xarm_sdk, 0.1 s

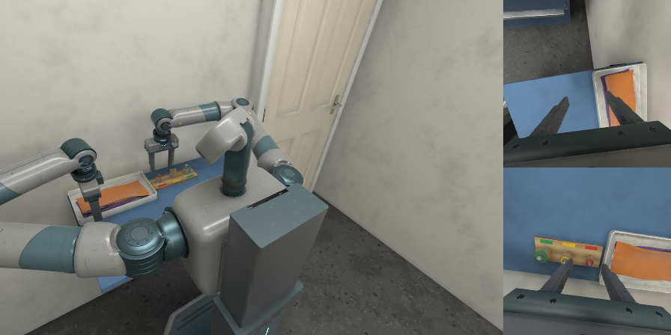R 589 -14 904, 18 0 -98, 0 100 0, 70. L 461 285 911, 17 0 -99, 99 1 17, 90. Base. Camera -339 334 1620, 59 -57 -57, -62 -77 14
right.set_servo_cartesian([589.3, -13.9, 904.4, 179.9, 10.3, -179.7])
right.set_gripper_position(465)
left.set_servo_cartesian([461.0, 285.2, 911.3, 170.1, 0.1, 90.3])
left.set_gripper_position(599)
base.move(0.0, 0.0, 0.0)

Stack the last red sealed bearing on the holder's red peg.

right.set_servo_cartesian([553.0, -40.8, 920.5, 180.2, 9.8, -179.7])
right.set_gripper_position(571)
left.set_servo_cartesian([461.0, 284.9, 911.4, 170.1, 0.1, 90.3])
base.move(-0.1, 0.2, 0.0)
